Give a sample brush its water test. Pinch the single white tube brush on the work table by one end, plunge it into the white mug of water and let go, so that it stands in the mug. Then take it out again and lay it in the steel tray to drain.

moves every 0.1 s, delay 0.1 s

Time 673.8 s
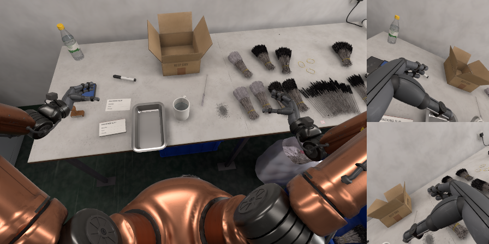C560 R579636351418518554555500584080t513490603i518589604m503590605r489590602e600557291 L416636362585530543549483415081t513510603i518411604m503411605r489410602e401554285

hold
Rm500499500
Ri498500500m500484499r500491501
Ri496500500m500463488r500464495
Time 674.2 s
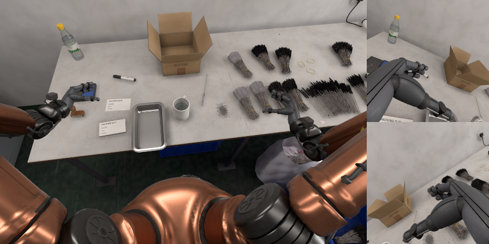C560 R579636351418518554555500584080t513490603i518589604m503589605r489590602e600557291 L416636362585530543549483415081t513510603i518411604m503411605r489410602e401554285

Ri496500500m501452468r502446473
Ri497500500m502462463r502455456
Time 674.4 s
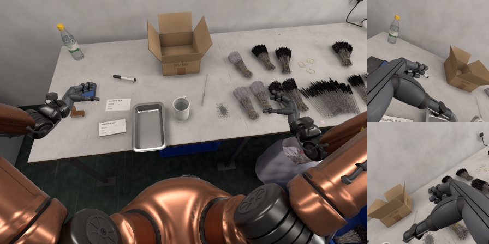C560 R579636351418518554555500584074t513490603i515589604m503564600r489568602e600557291 L416636362585530543549483415081t513510603i518411604m503411605r489410602e401554285

Rm502482471r502478459
Rm501495487r501496477
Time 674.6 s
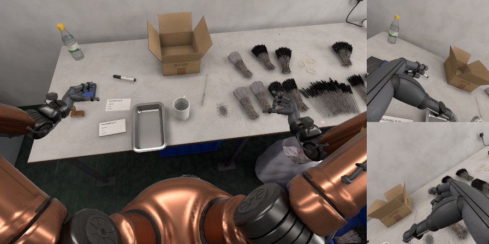C560 R579636351418518554555500584061t513490603i514589604m505539573r491534571e600557291 L416636362585530543549483415081t513510603i518411604m503411605r489410602e401554285

Rm500498494
Rt500501500i500499500m500500496r500500497
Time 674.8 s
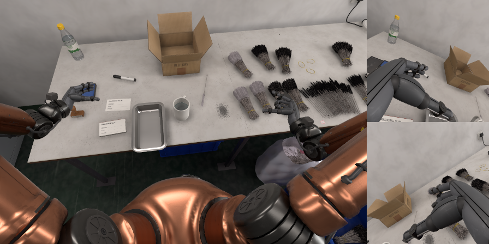C560 R579636351418518554555500584060t513490603i513589604m505536566r491534558e600557291 L416636362585530543549483415081t513510603i518411604m503411605r489410602e401554285

R499501501498499500500t500508501i499491500
R496502503495497501500t500512496i500488495
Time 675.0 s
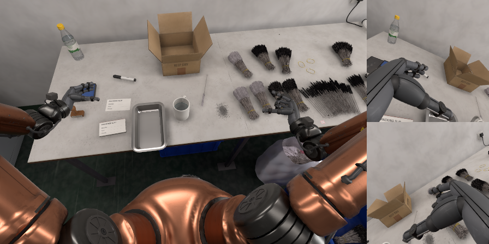C560 R579636351418519553554500584059t513490603i513588604m505536564r492534556e600557291 L416636362585530543549483415081t513510603i518411604m503411605r489410602e401554285

R494504505491494501500t500515490i500485488
R492506506488492501500t500513487i500488487
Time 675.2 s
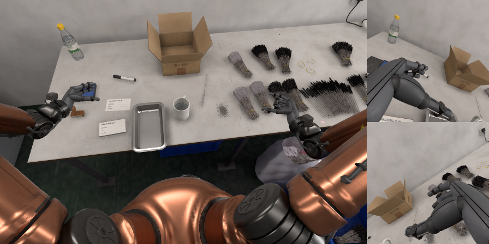C560 R577637352416520550552505585045t513499603i513577602m505537563r491534556e600556291 L416637362585530543549483415081t513510603i518411604m503411605r489410602e401554285

R491507507486491502500t500510489i500490491
R490508508484491502500t501511494i501490497
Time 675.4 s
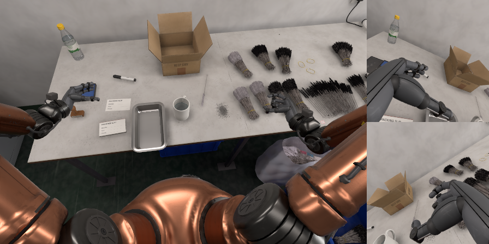C560 R576638353413523544548511587035t513506596i513571595m505537563r491534556e598555292 L416637362585530543549483415081t513510603i518411604m503411605r489410602e401554285

R489509509483491501500t501511498i501489500
R487509510484491501500t501512499i501492500
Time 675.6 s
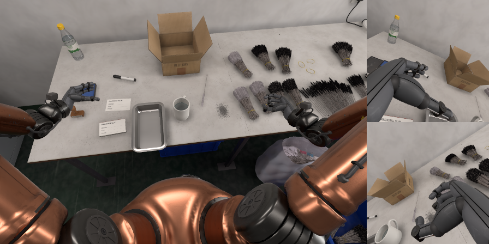C560 R574640354410526535541523588027t513511591i513566591m505537563r491534556e596553294 L416637362585530543549483415081t513510603i518411604m503411605r489410602e401554285

R486511511484491500500t500505499i501496498m500500499r500500499
R484513512483492498500t499500500i501497500r501500500
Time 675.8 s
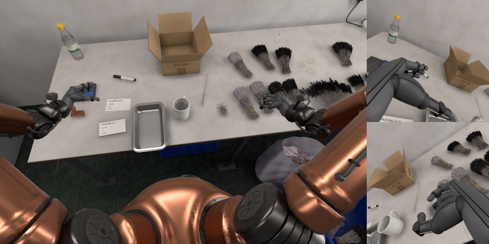C560 R571643356408529525535534587017t514518591i514559592m505537563r491534556e593553296 L416637362585530543549483415081t513510603i518411604m503411605r489410602e401554285

R481514513483493495500t500501500i501496499r500500499
R479514514484493494500t501506498i502487496m500500498r500500498
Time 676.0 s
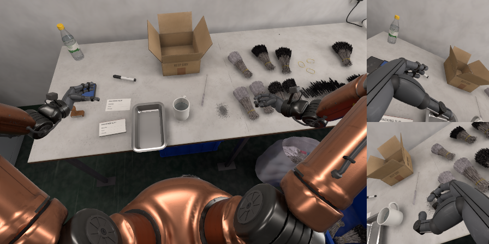C560 R566647359407534513529547583014t513520590i515557591m505537562r492534555e590553299 L416637362585530543549483415081t513510603i518411604m503411605r489410602e401554285

R478515515484494492500t501503500i500499500m500500501r500500501
R477517516484495491500t501506498i500495499m500500499r500500499
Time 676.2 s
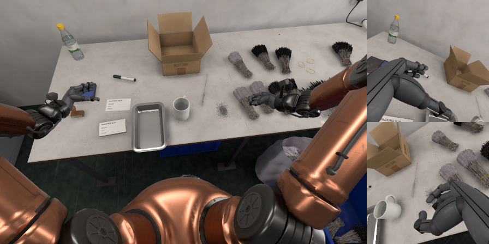C560 R562650362408540503527556579008t514523590i516550589m505537561r492534554e586553304 L416637362585530543549483415081t513510603i518411604m503411605r489410602e401554285

R475518517486496489500t500499501i498506503m500500501r500500501
R473519517488497487500i499504502
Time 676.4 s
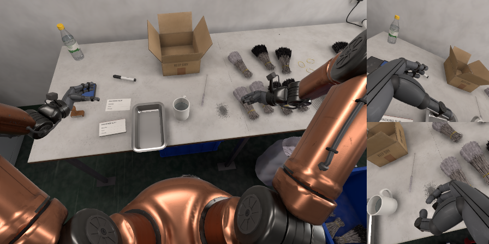C560 R558653365411545497528561574007t514524590i515552590m505537562r492534555e580554309 L416636362585530543549483415081t513510603i518411604m503411605r489410602e401554285

R472520517490499485500m500500501r500500501
R471520518492501483500
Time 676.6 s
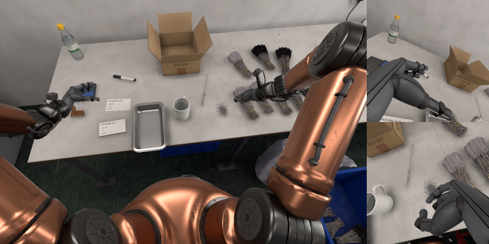C560 R551659369417555489534565568009t514524590i515554592m505537562r492534555e572555314 L416637362585530543549483415081t513510603i518411604m503411605r489410602e401554285

R471520518494502482500
R472522518497504482500
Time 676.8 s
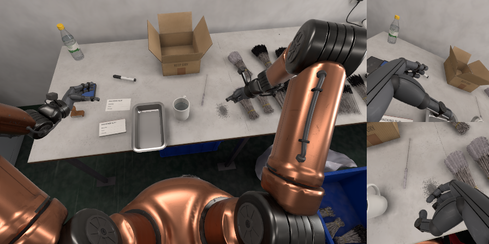C560 R545664373425564486543564564010t514523590i514555592m505537562r492534555e562556319 L416637362585530543549483415081t513510603i518411604m503411605r489410602e401554285

R473522517501505482500
R475522515504506483500
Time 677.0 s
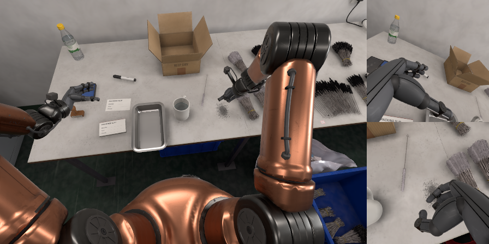C560 R539669377434574487553558561010t514523590i514555592m505537562r492534555e551558322 L416637362585530543549483415081t513510603i518411604m503411605r489410602e401554285

R478521513507507484500
R480520513509508485500
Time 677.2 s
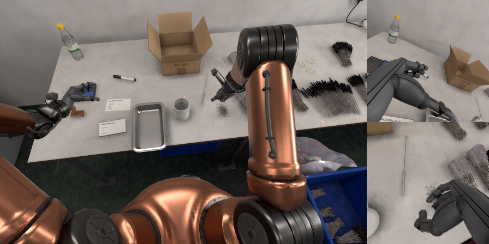C560 R534675381443582493563549560010t514523590i514555592m505537562r492534555e540561324 L416637362585530543549483415081t513510603i518411604m503411605r489410602e401554285

R484519511511508487500
R488518508512508488500
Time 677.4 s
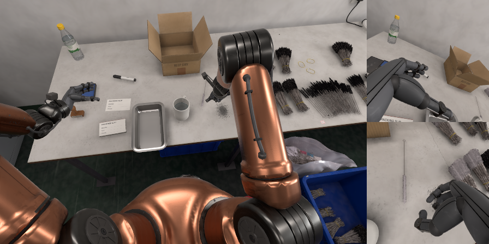C560 R531678383450587500570540560010t514523590i514555592m505537562r492534555e530564325 L416637362585530543549483415081t513510603i518411604m503411605r489410602e401554285

R493517505513509490500
R494515504514509491500
